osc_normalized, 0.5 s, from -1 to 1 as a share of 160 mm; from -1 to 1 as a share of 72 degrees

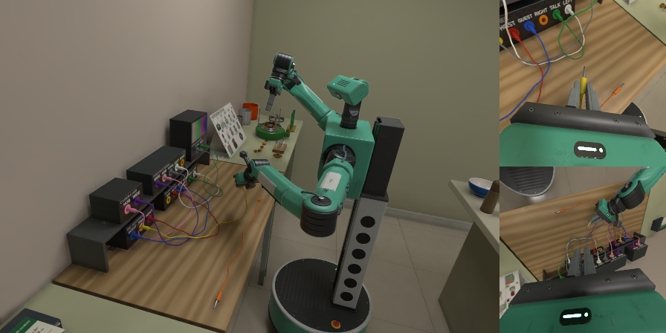R 410 92 452, 15 34 -93, 0 94 35, 5. L 468 262 138, 48 -52 -71, -74 -68 0, 12. Base. Camera 157 1436 785, 21 -89 -42, -96 -26 8

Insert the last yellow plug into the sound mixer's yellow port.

[0.000, 0.000, 0.000, 0.000, 0.000, 0.000, 0.86, 0.729, 0.446, -0.033, -0.001, 0.001, 0.371, 0.99, 0.000, 0.000, 0.000]
